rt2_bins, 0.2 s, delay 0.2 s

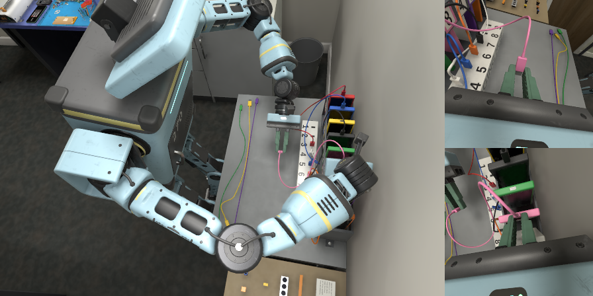R 567 -49 189, 1 51 -86, 100 0 1, 11. L 383 36 90, 0 -87 -50, -100 0 0, 14. Base. Camera 425 -454 1025, -23 44 -87, 97 20 -16

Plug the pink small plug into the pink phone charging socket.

0 128 128 130 128 127 128 204 128 128 128 128 128 128 254 128 128 128
